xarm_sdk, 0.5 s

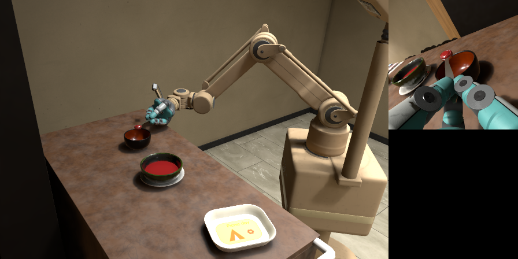R 721 136 999, 35 94 -1, 46 -18 -87, 0, tips 0 -7 118, 9 5 119, -10 6 120. Camera 391 1279 1570, 13 -88 -46, -99 -15 3
arm.set_servo_cartesian([720.7, 135.9, 998.6, -90.7, -30.0, -20.2])
arm.set_gripper_position(0)
arm.move_thumb(0.0, -7.3, 117.8)
arm.move_index(8.8, 5.1, 119.3)
arm.move_middle(-10.1, 5.9, 120.2)

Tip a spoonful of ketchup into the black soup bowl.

arm.set_servo_cartesian([719.0, 136.3, 1004.3, -93.0, -51.9, -19.8])
arm.set_gripper_position(66)
arm.move_thumb(0.0, 12.4, 100.4)
arm.move_index(-15.1, -8.3, 92.0)
arm.move_middle(14.8, -9.1, 92.3)
